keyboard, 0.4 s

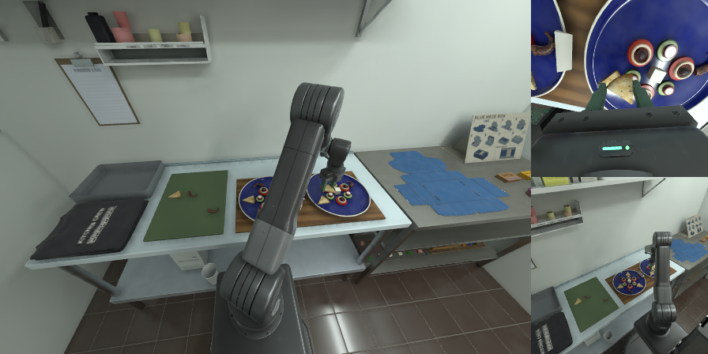R 303 623 612, -1 100 -1, 89 1 46, 47. Base. Head -7 42. Camera 718, 0 67 74, 100 0 0

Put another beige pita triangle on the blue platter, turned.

> d106 f9 s11 q14 x2
